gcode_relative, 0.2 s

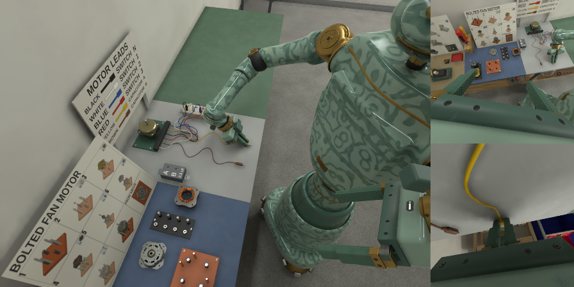R 321 -253 16, -58 33 -75, -51 -86 1, 10. L 392 245 479, 55 -40 -73, -75 -62 -22, 110. Base. Camera 614 317 883, -15 -57 -81, -96 29 -2

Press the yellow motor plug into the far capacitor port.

T1 G91 G1 X0.0 Y0.0 Z0.0 A0.0 B0.0 C0.0 S0.0
